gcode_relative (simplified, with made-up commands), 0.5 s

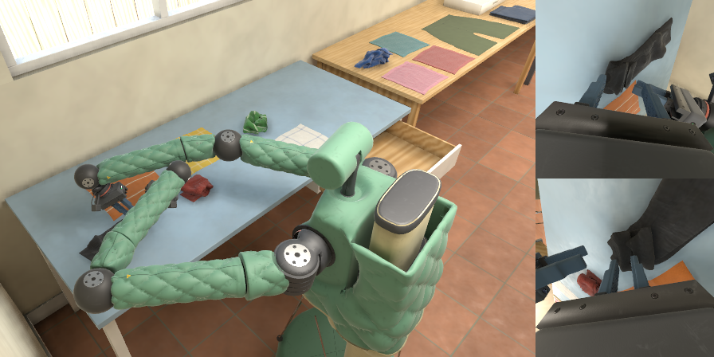R 776 338 873, -34 -35 -87, 60 64 -49, 22. L 705 301 894, 43 48 -77, 49 59 64, 63. Base. Camera -353 895 2031, 48 -58 -66, -78 -63 -1

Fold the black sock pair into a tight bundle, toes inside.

T1 G91 G1 X-0.2 Y-0.4 Z0.3
T2 G91 G1 X10.2 Y-17.1 Z-12.7 A3.5 B-1.9 C-1.5 S63.0
